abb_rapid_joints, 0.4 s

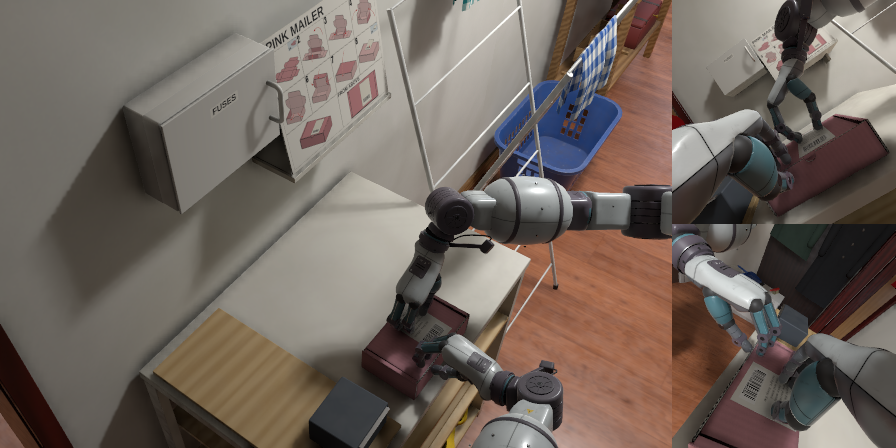R joints 54 28 -52 91 73 -71 -43, 641 4 865, 0 1 -100, 6 100 0, 34, tips 24 32 153, 30 86 155, 6 87 154. L joints 52 44 -92 122 -35 -81 98, 552 74 850, 59 1 -81, -81 0 -59, 13, tips 22 -42 153, 30 -75 155, 5 -76 155. Torso joints 543. Base. Camera 249 826 2094, 41 -55 -73, -80 -60 0
T_ROB_R: MoveAbsJ [53.9,27.6,-51.7,91.2,72.9,-70.7,-43.2], vmax, fine, tool0;
T_ROB_R: g_MoveTo 33.8;
T_ROB_R: Set_thumb [23.8,32.2,153.2];
T_ROB_R: Set_index [30.2,86.0,155.0];
T_ROB_R: Set_middle [6.2,86.6,154.1];
T_ROB_L: MoveAbsJ [52.3,44.0,-92.3,121.6,-35.5,-80.9,98.1], vmax, fine, tool0;
T_ROB_L: g_MoveTo 13.2;
T_ROB_L: Set_thumb [21.7,-41.8,152.7];
T_ROB_L: Set_index [30.0,-75.2,154.6];
T_ROB_L: Set_middle [5.3,-75.6,155.1];
Set_torso [543.2];
Set_base [0.0,0.0,0.0];

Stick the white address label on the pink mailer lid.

T_ROB_R: MoveAbsJ [58.1,24.2,-53.4,82.1,78.6,-76.1,-57.9], vmax, fine, tool0;
T_ROB_R: g_MoveTo 49.6;
T_ROB_R: Set_thumb [19.8,24.2,153.2];
T_ROB_R: Set_index [30.1,95.0,156.5];
T_ROB_R: Set_middle [6.0,93.2,156.2];
T_ROB_L: MoveAbsJ [52.5,44.0,-92.1,121.4,-35.1,-80.7,98.1], vmax, fine, tool0;
T_ROB_L: g_MoveTo 11.0;
T_ROB_L: Set_thumb [21.4,-42.6,153.2];
T_ROB_L: Set_index [29.9,-75.6,154.4];
T_ROB_L: Set_middle [5.3,-74.6,154.5];
Set_torso [542.0];
Set_base [0.1,0.1,0.0];
